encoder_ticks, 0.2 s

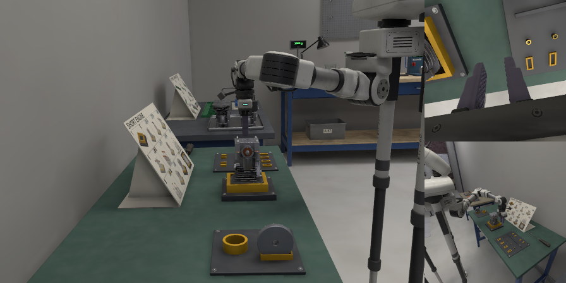R joints -39 102 87 122 78 87 97, 614 -159 983, 1 1 -100, 0 -100 -1, 24. Torso joints 664. Base. Camera 666 1247 1290, 5 -97 -23, -100 -4 -4
1608,3211,3035,3436,2939,3036,3149,24,664,0,0,2048

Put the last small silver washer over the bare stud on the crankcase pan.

1712,3197,3076,3378,2968,3015,3108,24,664,0,0,2048
